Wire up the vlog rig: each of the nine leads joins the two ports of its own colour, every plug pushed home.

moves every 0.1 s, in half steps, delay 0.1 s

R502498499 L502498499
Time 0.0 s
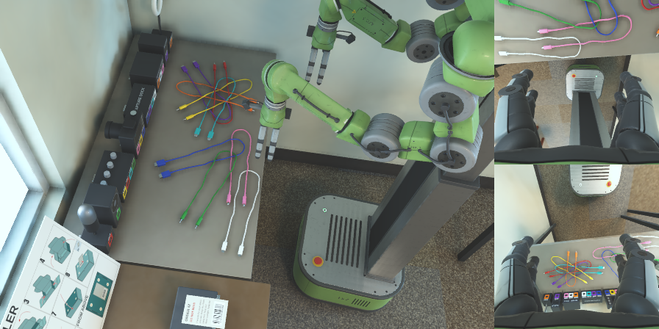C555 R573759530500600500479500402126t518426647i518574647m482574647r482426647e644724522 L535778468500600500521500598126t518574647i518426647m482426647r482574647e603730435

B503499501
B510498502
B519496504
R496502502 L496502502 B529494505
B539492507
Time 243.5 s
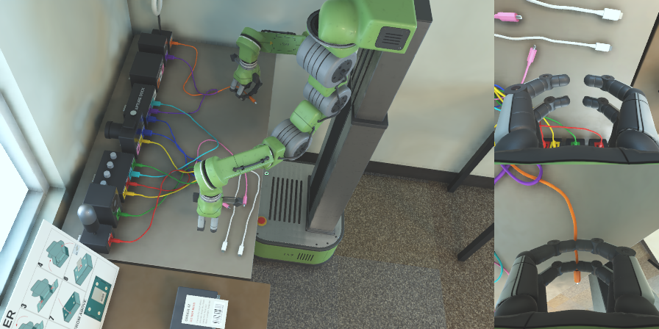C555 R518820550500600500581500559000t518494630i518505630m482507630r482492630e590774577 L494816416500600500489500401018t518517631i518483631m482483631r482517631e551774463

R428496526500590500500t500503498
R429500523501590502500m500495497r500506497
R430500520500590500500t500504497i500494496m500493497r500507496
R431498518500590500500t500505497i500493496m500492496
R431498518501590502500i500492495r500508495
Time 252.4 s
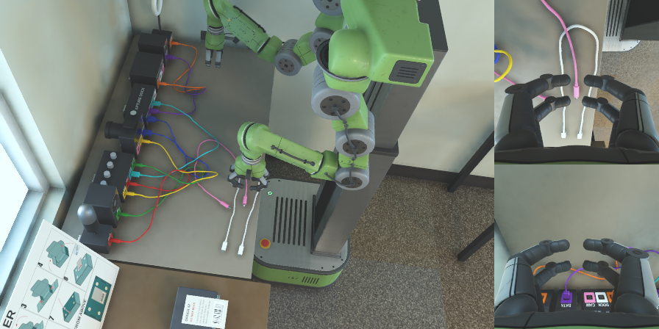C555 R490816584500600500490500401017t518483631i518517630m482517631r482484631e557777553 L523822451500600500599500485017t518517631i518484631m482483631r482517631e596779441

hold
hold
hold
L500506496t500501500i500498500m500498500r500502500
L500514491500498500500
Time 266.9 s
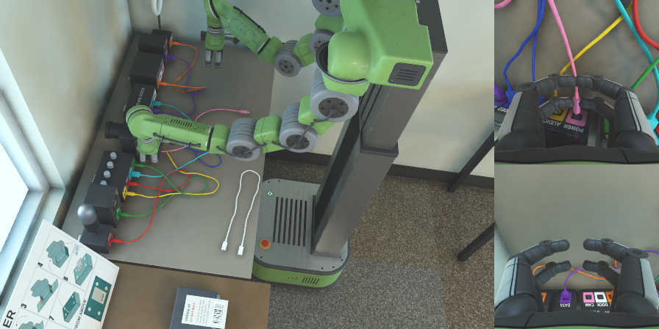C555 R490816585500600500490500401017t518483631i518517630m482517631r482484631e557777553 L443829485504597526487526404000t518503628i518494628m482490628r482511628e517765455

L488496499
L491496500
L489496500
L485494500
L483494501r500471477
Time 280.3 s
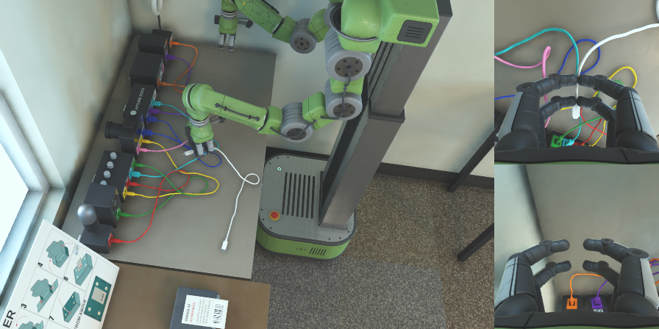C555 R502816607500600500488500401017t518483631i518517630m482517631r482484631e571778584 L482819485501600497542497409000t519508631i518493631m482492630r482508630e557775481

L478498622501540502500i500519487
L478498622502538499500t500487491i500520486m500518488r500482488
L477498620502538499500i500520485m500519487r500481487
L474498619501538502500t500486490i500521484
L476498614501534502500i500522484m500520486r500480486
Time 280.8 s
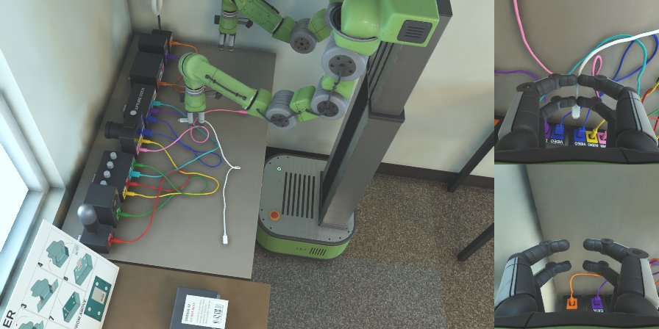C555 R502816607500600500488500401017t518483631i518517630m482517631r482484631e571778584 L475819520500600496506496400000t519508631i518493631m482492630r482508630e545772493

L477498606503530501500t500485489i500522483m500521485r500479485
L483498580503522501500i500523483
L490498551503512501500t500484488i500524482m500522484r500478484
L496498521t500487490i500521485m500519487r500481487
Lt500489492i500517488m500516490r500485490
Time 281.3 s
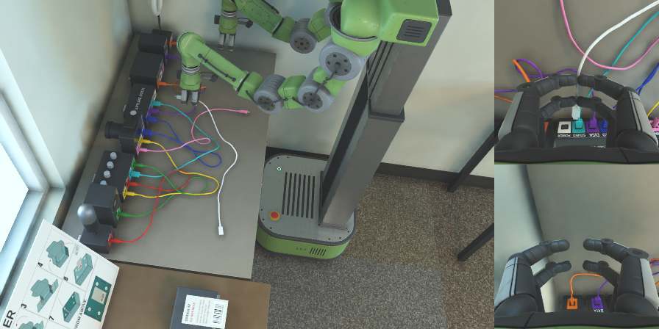C555 R502816608500600500488500401017t518483631i518517630m482517631r482484631e571778584 L472819538500600496489496401000t519507631i518493631m482492630r482508630e539768502

Lt500492494i500514491m500512493r500488493
L501500497t500494496i500510494m500508496r500492496
Lt500496497i500507496m500506497r500495497
Lt500495497i500508495r500494496
Lt500494497i500509495m500507496r500493496 B501498500
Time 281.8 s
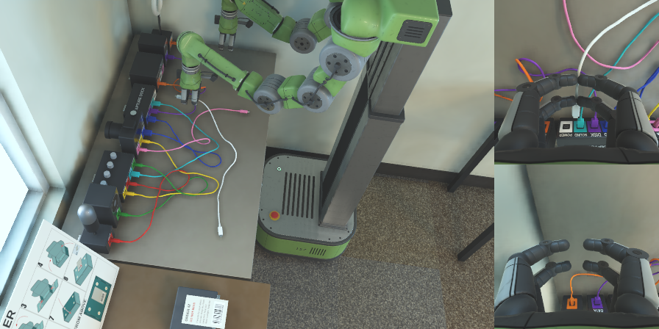C555 R502816608500600500488500401017t518483631i518517630m482517631r482484631e571778584 L471819538499600497489497401000t519508631i518494631m482492631r482508631e538768502

Lt500494496i500510494m500508495r500491495 B503497501
Lt500493496m500509495 B505495501
Lt500493495i500511493m500510494r500490494 B506495501
Lt500492495i500512493r500489494 B507493501
Li500513492m500511493r500488493 B508493502
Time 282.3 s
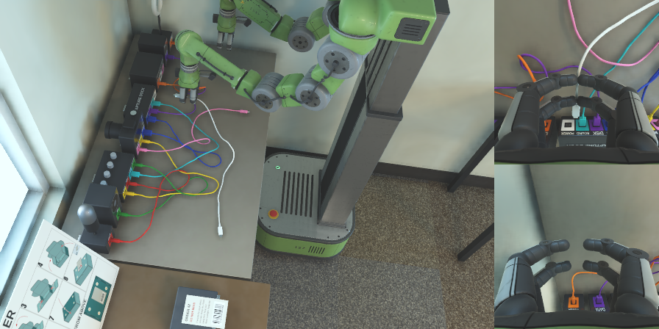C555 R499816610500600500488500401017t518483631i518517630m482517631r482484631e569778587 L469819540499600497490497401000t519508631i518494632m482492631r482508631e536768504

Lt500491494i500514491m500512492 B508493502
Lm500513492r500487492 B507494501
Lt500490493i500515490m500514491r500486491 B506494501
Li500516489 B505495501
Lt500489493m500515490r500485490 B504496501
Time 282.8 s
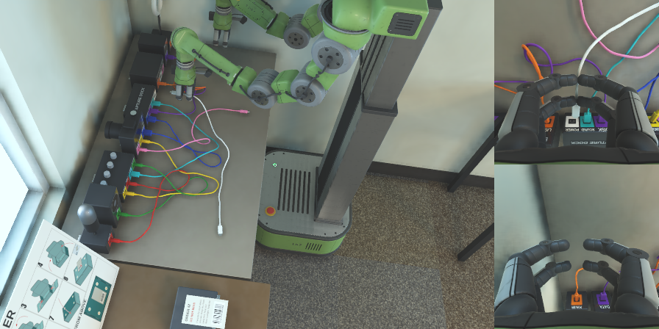C555 R496816613500600500489500401017t518483631i518517630m482517631r482484631e565778590 L466819543499600497490497401000t519508631i518494631m482492631r482508631e533768508

L502498499t500488492i500517488m500516489r500484489
Li500518487m500517489r500483489
hold
hold
hold
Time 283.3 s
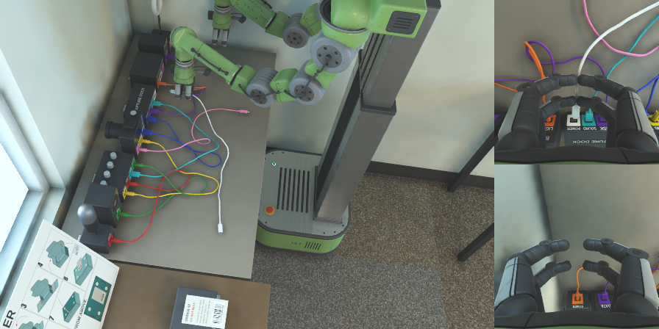C555 R495816613500600500489500401017t518483631i518517630m482517631r482484631e565778591 L466819543499600497490497401000t519508631i518494631m482492631r482508631e533768508

L494498501
L484500503
L469506505500502500500
L463514506
L471528504501502502500t500487491i500520486m500518488r500482488
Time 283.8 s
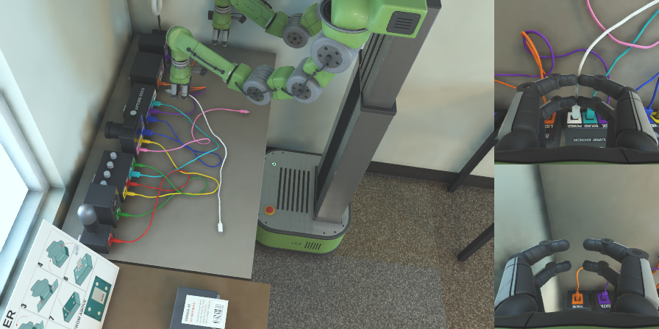C555 R495816613500600500489500401017t518483631i518517630m482517631r482484631e565778590 L460821545500600497489497401000t519508631i518494631m482492631r482508631e528765510

L484538503t500485488i500523482m500521484r500479484
L496534500t500483487i500525480m500523482r500477482
L499522498m500524482r500476482
Li500525479m500524481
L502502499t500486490i500521484m500520486r500480486
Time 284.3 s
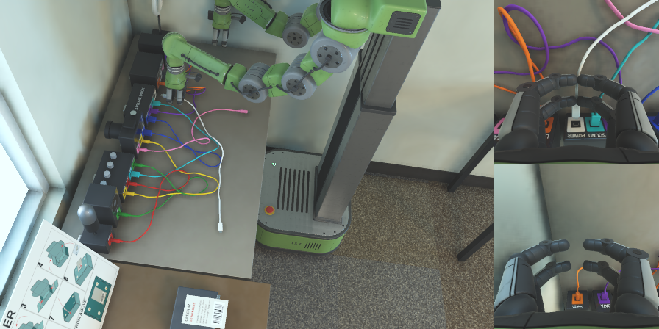C555 R495816613500600500489500401017t518483631i518517630m482517631r482484631e565778590 L458828545499600497489497401000t519507631i518494631m482493631r482508630e527765511

Lt500488492i500518487m500517489r500483489
hold
hold
Lt500489492i500517488m500516489r500484489
L501498497t500491495i500513492m500512493r500488493
Lt500494496i500509494m500508495r500492495
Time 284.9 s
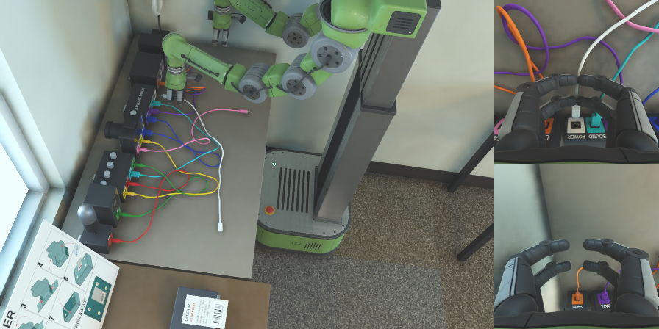C555 R495816613500600500489500401017t518483631i518517630m482517631r482484631e565778591 L458828545499600497489497401000t519508631i518493632m482492631r482508631e527766511

L503498497t500495497i500508496m500506497r500494497
Li500508495m500507496r500493496
L501498497t500494496i500509494m500508495r500492495
Lt500493496i500510494m500509495r500491495
Lt500493495i500511493m500510494r500490494
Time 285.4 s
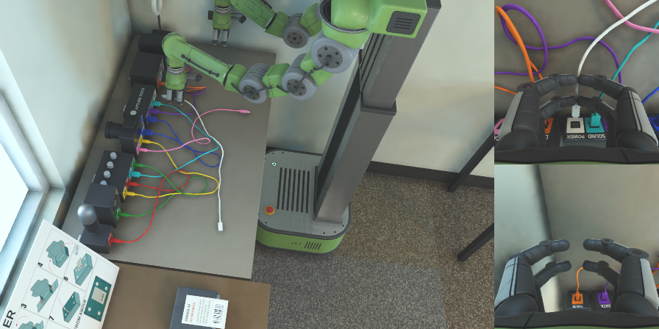C555 R495816613500600500489500401017t518483631i518517630m482517631r482484631e565778591 L458828545499600497489497401000t519508632i518493632m482492631r482508631e527766510

Lt500492495i500512493
Li500513492m500511493r500489493
L497496499500498496500t500491494i500513491m500512492r500488492
L489494500503498488500i500514491m500513492r500487492
L484492503506496484500t500490493i500515490m500514491
L481494502507496486500i500516489r500486491
L483494501505498491500t500489492m500515490r500485490
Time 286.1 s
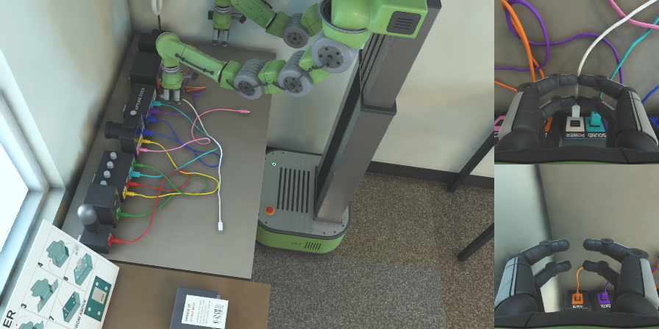C555 R495816613500600500489500401017t518483631i518517630m482517631r482484631e565778590 L455827545507600500491500400000t519508632i518494632m482492631r482508631e519760512

L487496499i500517488m500516490r500484490
L489498500500500500500t500488492i500518488m500516489r500483489
L489498500i500518487m500517489
L489496500
L487496499t500487490i500520485m500519487r500481487
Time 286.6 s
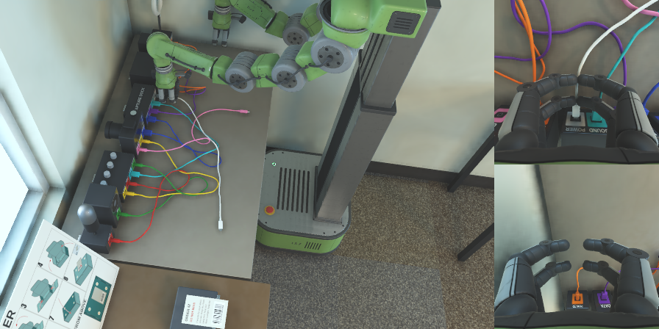C555 R495816613500600500489500401017t518483631i518517630m482517631r482484631e565778590 L452827546510599501491502400000t519508631i518494632m482492631r482508631e515756513

L484494498t500486490i500521485m500519486r500481486
L480494500i500521484m500520486r500480486
L482494499t500485489i500522483m500520485r500479485
L484492498m500521484r500479484
Li500523482m500522484r500478484
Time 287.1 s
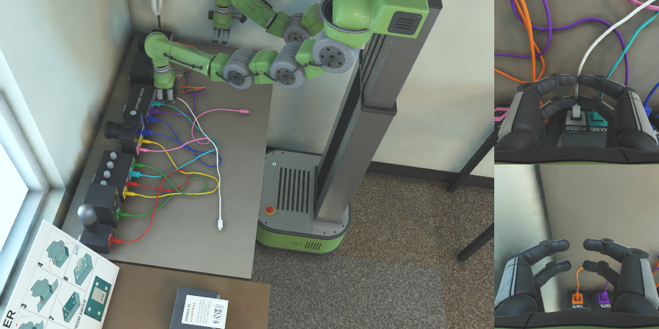C555 R496816613500600500489500401017t518483631i518517630m482517631r482484631e565778591 L450827546510599501491502400000t519508631i518494632m482493631r482508631e513754514

Lt500484488i500524481m500522483r500477483
Lt500483487i500525480m500523482r500477482
Lm500524482r500476482
Li500526479m500524481r500475481
Lt500482486i500526478m500525480r500475480
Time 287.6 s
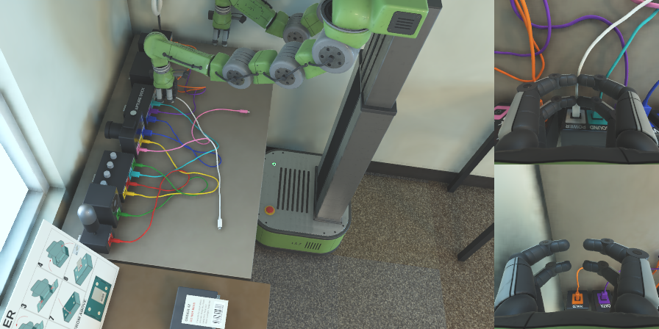C555 R496816613500600500489500401017t518483631i518517630m482517631r482484631e565778591 L450827546511599501491502400000t519507631i518493632m482493631r482508631e513754514

Li500527477r500474479
Lt500481485m500526479
Li500528476m500527478r500473478
Lt500481484i500529475m500527477r500472477
Li500529474m500528476r500472476
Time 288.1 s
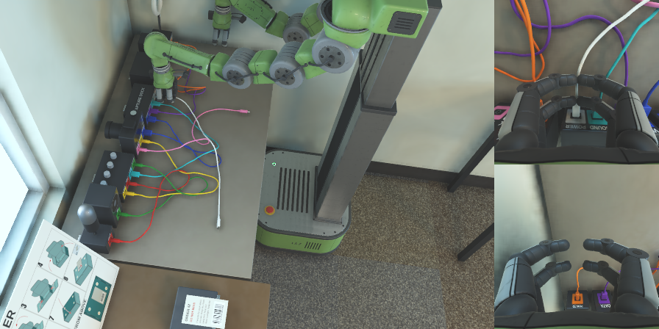C555 R496816613500600500489500401017t518483631i518517630m482517631r482484631e565778591 L450827546511599501491502400000t519507631i518493632m482493631r482508631e513754514

Lt500480483i500530473
Lm500529475r500471475
R498500496 L493494499t499482485i500527477m500525479r500474479
R495500494 L499494498t499493493i500512489m500512490r500488490
R491498491 L503494497t500505498i500496497m500496498r500503498
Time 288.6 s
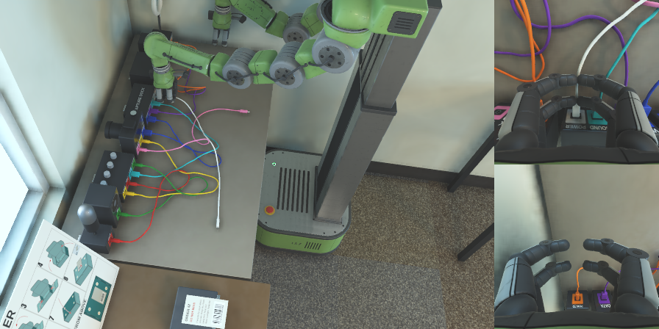C555 R495816613500600500489500401017t518483631i518517630m482517631r482484631e565778591 L450827546510599501491502400000t519507631i518494632m482493631r482508631e513754514

R492498488 L501492497t500509499i500490499m500491500r500509500
R499498487 L502488499t500510500i500488500m500490500r500510500
R506498489 L502484499t500506501i500491501m500491501r500508501
L507476492500498500500i500497501m500497501r500503501
L511464484500494500500
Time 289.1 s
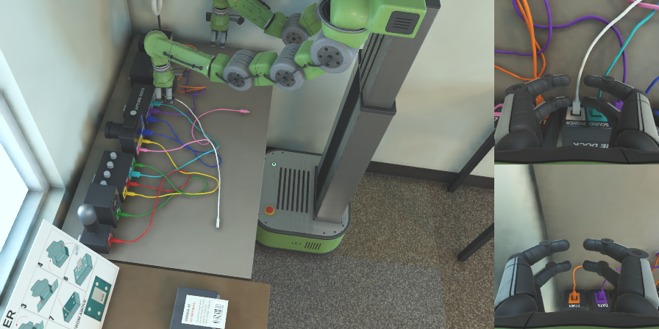C555 R494816611500600500489500401017t518483631i518517630m482517631r482484631e564778590 L450826546510600501491502400018t518517630i518483630m482483630r482517630e514755513

L520466462500484500500t500499500m500501500r500499500
L532476435499470503500
L546490407499460503500
L552496391498452501500
L554498386498450501500
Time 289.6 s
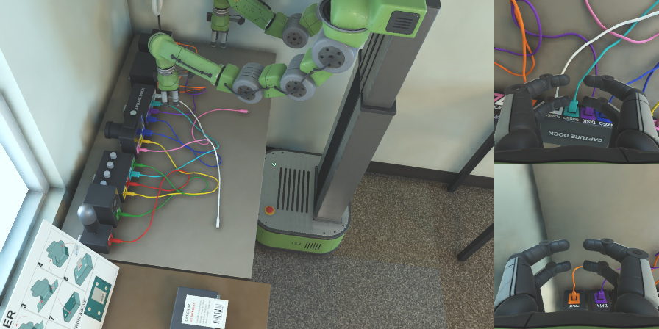C555 R494816611500600500489500401017t518483631i518517630m482517631r482484631e565778590 L457819531507600503514502401017t518516630i518483631m482483631r482517631e527766502

L554500386498448501500
R502498499 L554502386498448501500
L552502387497448499500
L552502385496448500500
L552502385496448500500
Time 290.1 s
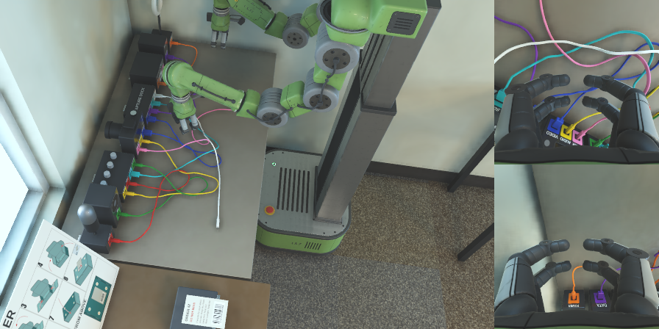C555 R494816611500600500489500401017t518483631i518517630m482517631r482484631e565778590 L470819503504600505556502417017t518516630i518483631m482483631r482517631e544774489

L553502382496450502500
L551502383496450500500
L551502383496448500500
L548502382496448500500
L550502381496448500500
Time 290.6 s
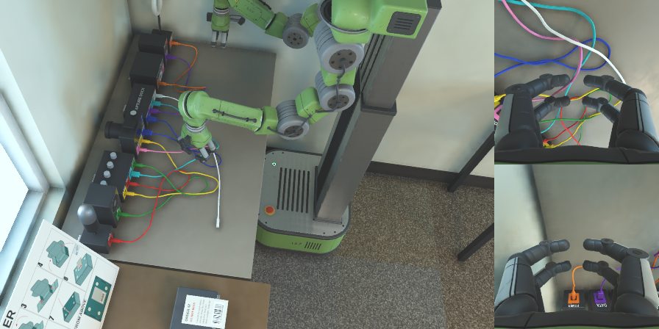C555 R494816611500600500489500401017t518483631i518517630m482517631r482484631e564778590 L482819473500600504587501450017t518516630i518483631m482483631r482517631e556777483

L550500381496448500500
L550504381495448498500
L553508382495450498500
L551518394497456499500
L550528410497466499500
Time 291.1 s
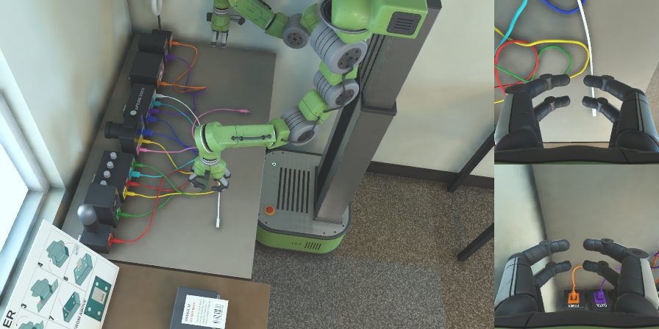C555 R494816611500600500489500401017t518483631i518517630m482517631r482484631e564778590 L495820443500600501600500492017t518516630i518483631m482483631r482517631e560778479

L538532437497478499500
L522526466
L510516489497496499500
hold
hold
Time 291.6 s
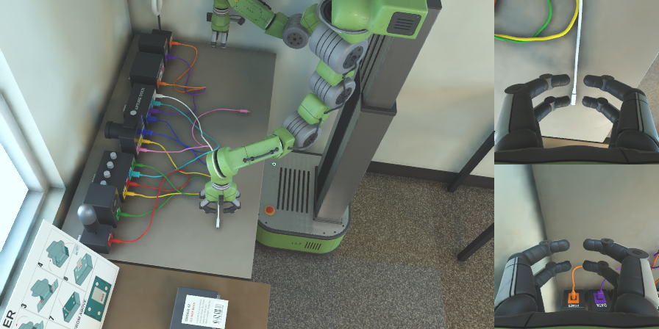C555 R494816610500600500489500401017t518483631i518517630m482517631r482484631e564778590 L501826432500600500600500506017t518516630i518483631m482483631r482517631e561780478

L500498500
hold
Lt500497500i500504500m500503500r500497500
L502498499503502501500t500496500i500505500m500505500r500495500
L501498497507506501500t500496500i500505500m500505500r500495500
L498500496511508500500t500497500i500504500m500505500r500495500
